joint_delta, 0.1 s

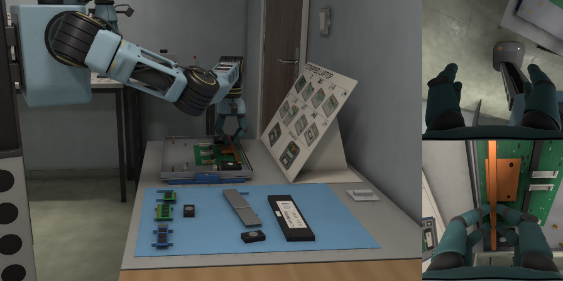R joints 62 12 -64 70 -123 98 71, 534 -58 45, -1 -2 -100, -93 38 0, 4, tips 19 -9 130, 19 11 131, -19 12 131, -19 -9 130. L joints 120 75 -75 144 -48 108 -13, 239 224 306, 0 0 -100, 0 -100 0, 112, tips 19 66 131, 19 -66 131, -19 -66 131, -19 66 131. Torso joints 677. Base. Camera -106 -1209 427, 43 86 -28, 90 -44 0

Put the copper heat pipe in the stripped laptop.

R497498497494498494498496t500520490i500467479m500471483r500528483 B500500500
